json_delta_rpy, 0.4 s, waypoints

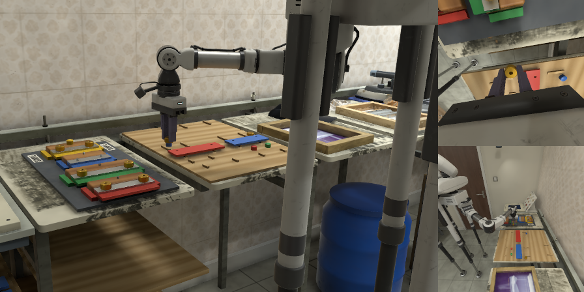R 710 83 93, 0 0 -100, 100 7 0, 25. Base. Camera -467 753 478, 78 -56 -29, -58 -82 3

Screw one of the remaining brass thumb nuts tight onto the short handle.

{"arm": {"position": {"x": 72.6, "y": 135.5, "z": -1.5}, "rotation": {"roll": 0.1, "pitch": -0.2, "yaw": 22.7}, "grip": 0.00}}
